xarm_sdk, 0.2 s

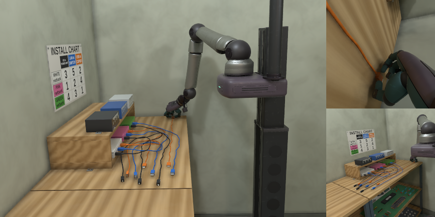R 383 -444 5, -4 -57 -82, 100 -7 0, 11, tips 18 28 107, 18 66 108, 7 43 74, -10 40 66, -22 39 59. Base. Camera 341 1432 496, 5 -97 -22, -100 -4 -5
arm.set_servo_cartesian([383.4, -444.2, 4.7, 179.9, 35.1, 86.0])
arm.set_gripper_position(98)
arm.move_thumb(17.6, 28.4, 106.6)
arm.move_index(17.7, 65.5, 107.7)
arm.move_middle(6.6, 43.3, 74.1)
arm.move_ring(-9.7, 40.4, 66.0)
arm.move_little(-21.6, 39.0, 59.2)
base.move(0.0, 0.0, 0.0)

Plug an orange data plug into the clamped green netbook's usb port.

arm.set_servo_cartesian([383.3, -443.8, -0.7, 180.0, 35.0, 86.0])
arm.set_gripper_position(96)
arm.move_thumb(17.5, 28.6, 106.7)
arm.move_index(17.7, 65.4, 107.7)
arm.move_middle(6.6, 43.3, 74.2)
arm.move_ring(-9.7, 39.9, 65.5)
arm.move_little(-21.4, 39.0, 59.2)
base.move(0.2, 0.0, 0.0)
